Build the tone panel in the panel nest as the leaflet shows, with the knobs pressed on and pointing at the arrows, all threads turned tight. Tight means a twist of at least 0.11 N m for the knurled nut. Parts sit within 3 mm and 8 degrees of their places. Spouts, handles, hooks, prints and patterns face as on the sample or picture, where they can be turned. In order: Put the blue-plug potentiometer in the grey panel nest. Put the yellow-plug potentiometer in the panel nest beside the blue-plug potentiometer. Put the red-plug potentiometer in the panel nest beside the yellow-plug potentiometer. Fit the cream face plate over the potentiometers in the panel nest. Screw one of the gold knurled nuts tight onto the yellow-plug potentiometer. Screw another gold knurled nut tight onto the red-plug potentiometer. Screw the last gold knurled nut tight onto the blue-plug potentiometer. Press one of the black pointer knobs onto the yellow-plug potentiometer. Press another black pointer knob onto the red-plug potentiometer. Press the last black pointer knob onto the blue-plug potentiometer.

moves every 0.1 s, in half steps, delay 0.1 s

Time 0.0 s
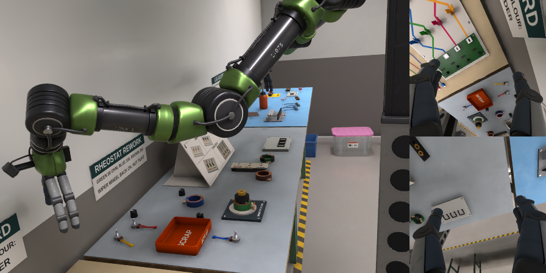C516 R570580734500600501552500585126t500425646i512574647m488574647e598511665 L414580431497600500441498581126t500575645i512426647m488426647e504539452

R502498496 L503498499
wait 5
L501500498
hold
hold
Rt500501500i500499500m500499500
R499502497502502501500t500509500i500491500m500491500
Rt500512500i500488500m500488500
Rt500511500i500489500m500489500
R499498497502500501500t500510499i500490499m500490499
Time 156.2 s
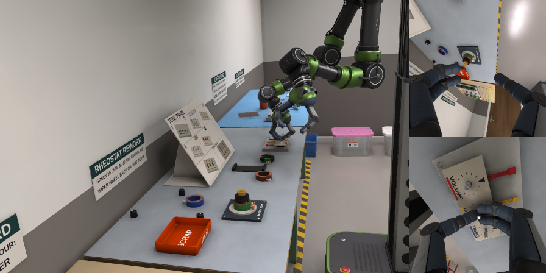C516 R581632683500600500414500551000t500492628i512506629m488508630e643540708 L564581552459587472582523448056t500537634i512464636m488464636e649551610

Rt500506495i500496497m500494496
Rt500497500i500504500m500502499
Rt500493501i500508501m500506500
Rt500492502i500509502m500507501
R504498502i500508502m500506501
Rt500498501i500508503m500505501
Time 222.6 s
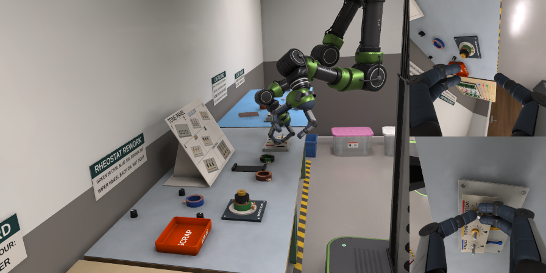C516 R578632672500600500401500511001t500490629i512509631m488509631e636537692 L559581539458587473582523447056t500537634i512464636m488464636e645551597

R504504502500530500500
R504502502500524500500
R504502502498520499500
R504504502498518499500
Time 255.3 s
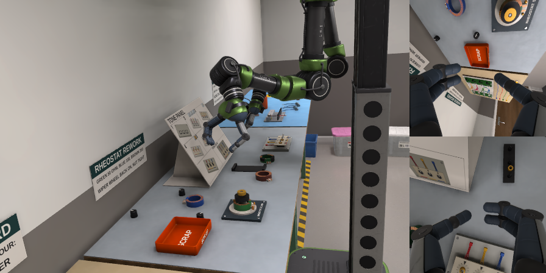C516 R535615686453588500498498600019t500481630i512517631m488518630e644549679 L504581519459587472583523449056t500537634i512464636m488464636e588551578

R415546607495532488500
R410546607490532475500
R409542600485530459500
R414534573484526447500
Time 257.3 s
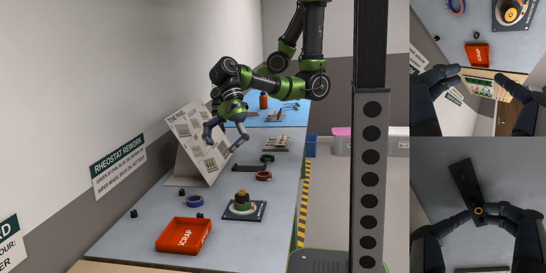C516 R506636710500600500531500595019t500481630i512517631m488518630e584540700 L503581519459587472583523449056t500537634i512464636m488464636e588551578

hold
R503500499
hold
hold
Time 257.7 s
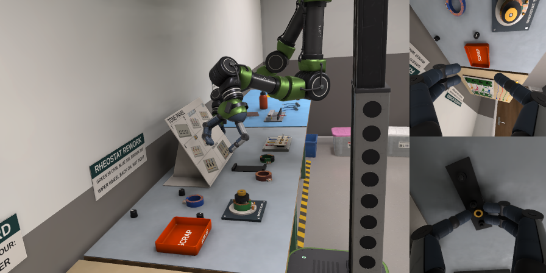C516 R506637710500600500531500595019t500481630i512517631m488518630e583540700 L503581519459587472583523449056t500537634i512464636m488464636e588551578

R503498499500488500500t500504500i500496500m500496500
R503496499500474500500t500505500i500495500m500495500
R501496498500466500500t500505500i500495500
R503498499500468500500t500505500i500495500m500495500
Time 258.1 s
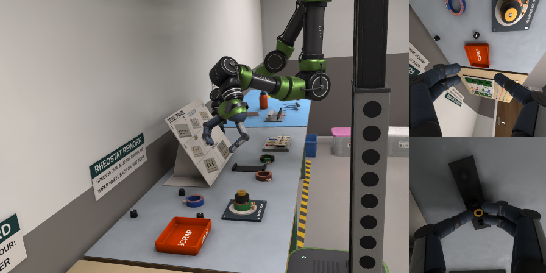C516 R506637710500600500520500598011t500485629i512513631m488514630e581538701 L503581519459587472583523449056t500537634i512464636m488464636e588551578

R503498499500478500500t500505500i500495500m500495500
Rt500505500i500495500m500495500
Rt500501500i500495500m500500501
Rt500501499i500499499m500499499
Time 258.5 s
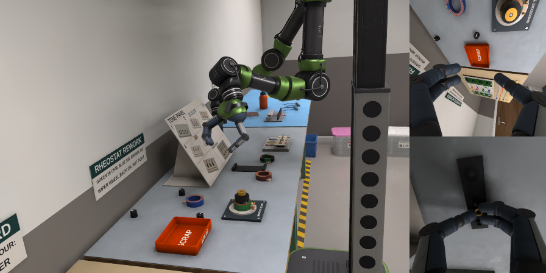C516 R506637710500600500510500599003t500490630i512509631m488510631e579537702 L503581519459587472583523449056t500537634i512464636m488464636e588551578

Rt500502498i500498498m500498498
Ri500499498
hold
R502496501
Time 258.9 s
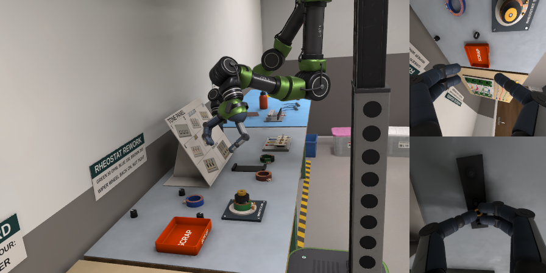C516 R506637709500600500510500599001t500491628i512509630m488510630e578537702 L503581519459587472583523449056t500537634i512464636m488464636e588551578

R502480501501496503500i500498499
R506464501501490507500
R513458502506472519500
R519462503510456530500
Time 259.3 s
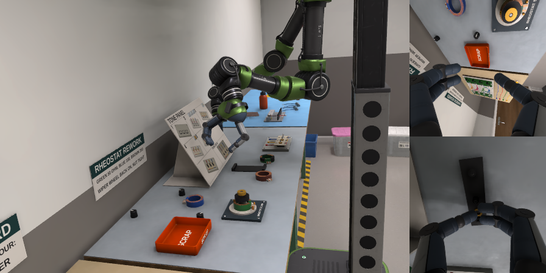C516 R506633710498600500507500600001t500491628i512509630m488510630e581538701 L503581519459587472583523449056t500537634i512464636m488464636e588551578

R522468505517440538500t500502499
R521470506521434538500
R521470506527430536500
R518470505529428531500
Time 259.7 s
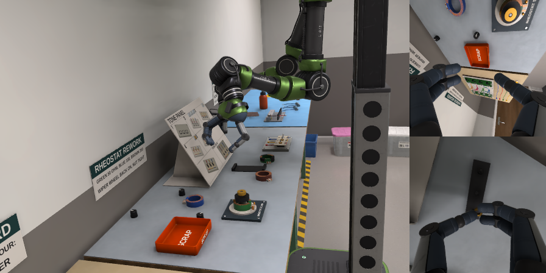C516 R509627711473596506469485594001t500491628i512509630m488510630e597546695 L504581519459587472583523449056t500537634i512464636m488464636e588551578

R516470504533426523500
R513472505537426516500
R512472504539426511500
R510474503540426505500
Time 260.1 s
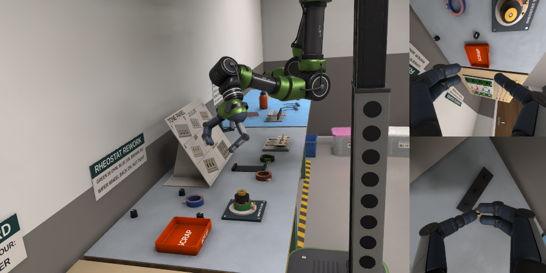C516 R511623712459591509440465572001t500491628i512509630m488510630e603548692 L503581519459587472583523449056t500537634i512464636m488464636e588551578

R508472502540426500500
R505474503540426496500
R505476503541426494500
R504476504541426494500
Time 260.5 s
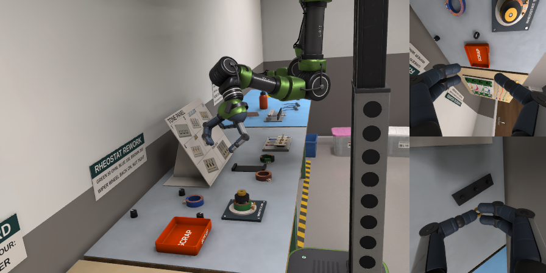C516 R512618712454588511417453529001t500491628i512509630m488510630e606549690 L503581519459587472583523449056t500537634i512464636m488464636e588551578

R505476503542428492500
R505476503540428491500
R504480502538434492500
R504482504535440493500
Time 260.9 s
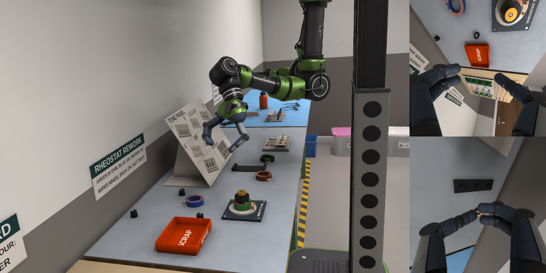C516 R513614713453587512413455480001t500491628i512509630m488510630e608549688 L503581519459587472583523449056t500537634i512464636m488464636e588551578

R503486504527452496500
R504490502520466497500
R502494501512480499500
hold
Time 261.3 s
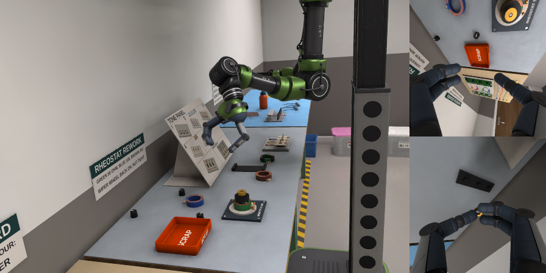C516 R513612713452587512421463451001t500491628i512509630m488510630e611550686 L503581519459587472583523449056t500537634i512464636m488464636e588551578

hold
hold
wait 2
B499502497
B495509488
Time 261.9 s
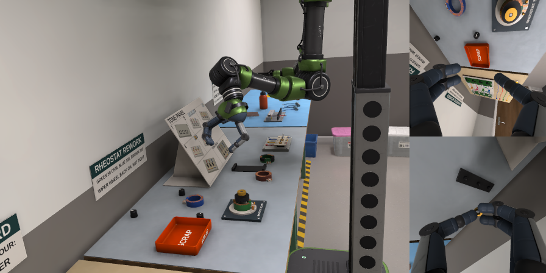C516 R513612713451587512422464449001t500491628i512509630m488510630e612550686 L503581519459587472583523448056t500537634i512464636m488464636e588551577

B490518474
B485528460
B481536448
B477544439
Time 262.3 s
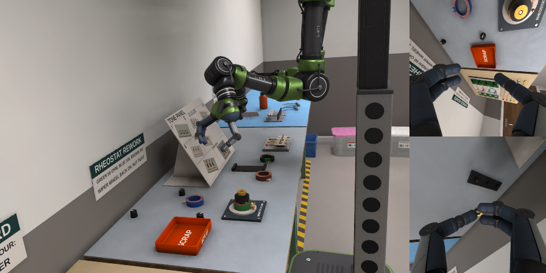C516 R522612714453587516418463456001t500491628i512508630m488510630e617550680 L496581522456587475578523442056t500537634i512464636m488464636e587551573

Ri500500501m500499500 B474549431
Rt500502499 B473553425
B473555421
Rt500502499i500499500m500498500 B473556421
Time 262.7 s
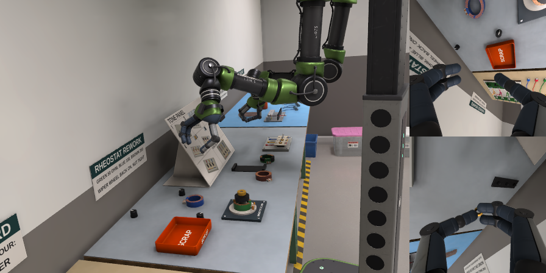C516 R549612709457586527410463475000t500492628i512508631m488510631e634550652 L479581527452587486562523425056t500537634i512464636m488464636e578551556

Ri500499499m500497499 B473554424
B475549430
Rt500502499 B478544438
R504500502 B481537447
